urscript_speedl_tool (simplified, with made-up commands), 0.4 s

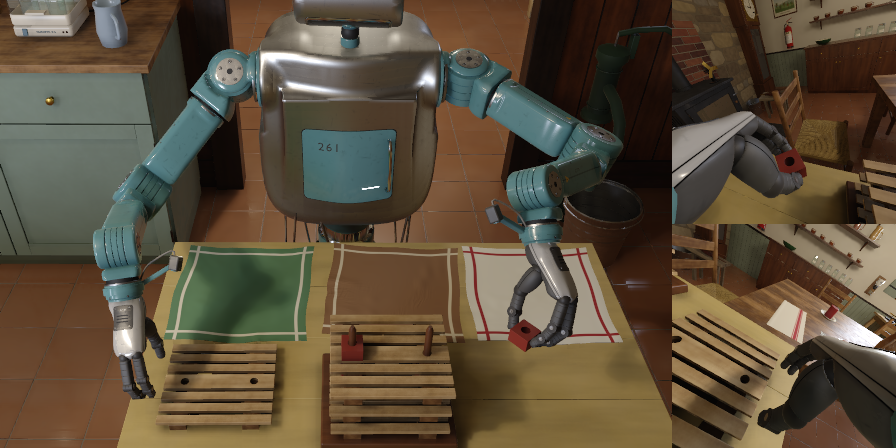R -308 930 762, 22 98 -1, -6 0 -100, 68, tips 15 6 124, 21 89 125, 4 89 125. L 296 787 724, -38 87 -33, -64 1 77, 29, tips 15 -23 124, 21 -67 125, 5 -68 125. Base. Camera 1779, 0 62 78, 100 0 0

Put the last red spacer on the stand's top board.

right: speedl(in_tool([0.000, 0.000, 0.000, 0.00, 0.00, 0.00]), a=5)
right: rq_move(72)
right: set_thumb([0.000, 0.000, 0.000])
right: set_index([0.000, 0.000, 0.000])
right: set_middle([0.000, 0.000, 0.000])
left: speedl(in_tool([0.053, 0.073, -0.008, -0.28, -0.01, 0.50]), a=5)
left: rq_move(217)
left: set_thumb([0.000, 0.000, 0.000])
left: set_index([0.000, 0.000, 0.000])
left: set_middle([0.000, 0.000, 0.000])
set_base([0.000, 0.000, 0.000])
